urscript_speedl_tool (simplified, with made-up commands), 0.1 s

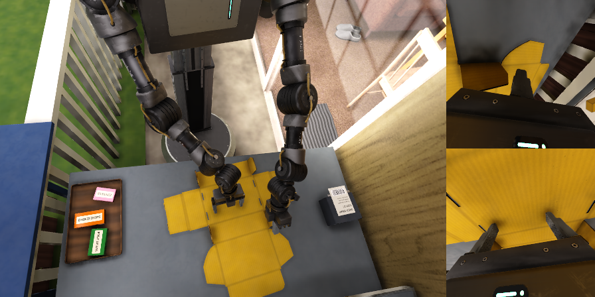R 100 1000 173, 9 94 -33, 96 0 26, 100. L 281 961 77, 9 81 -59, 26 -59 -77, 0. Base. Camera 1023, 7 91 40, 100 -8 0

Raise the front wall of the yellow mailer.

right: speedl(in_tool([0.021, -0.003, 0.054, 0.00, 0.00, 0.00]), a=5)
right: rq_move(23)
left: speedl(in_tool([0.000, -0.037, -0.035, 0.00, 0.00, 0.00]), a=5)
left: rq_move(255)
set_base([0.000, 0.000, 0.00])
